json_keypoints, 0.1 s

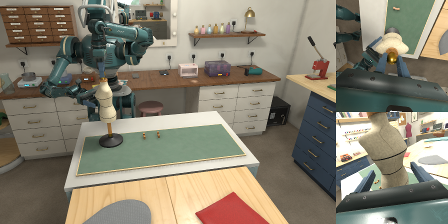R 533 145 238, 45 89 -5, 89 -45 0, 98. L 547 175 390, 0 -1 -100, 98 21 0, 27. Base. Camera 1579 573 730, -89 -7 -45, -9 100 0
{"right": {"points": [479.1, 37.5, 243.3, 480.2, 171.1, 237.6, 585.6, 118.1, 237.4]}, "left": {"points": [546.8, 176.1, 509.9, 569.7, 180.2, 389.9, 524.0, 170.2, 389.9]}, "base": [0.0, 0.0, 0.000]}

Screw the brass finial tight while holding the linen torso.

{"right": {"points": [491.1, 61.6, 241.3, 494.8, 193.8, 235.6, 594.9, 143.6, 235.4]}, "left": {"points": [546.7, 176.1, 509.9, 565.8, 179.3, 389.9, 527.7, 171.0, 389.9]}, "base": [0.0, 0.1, 0.000]}
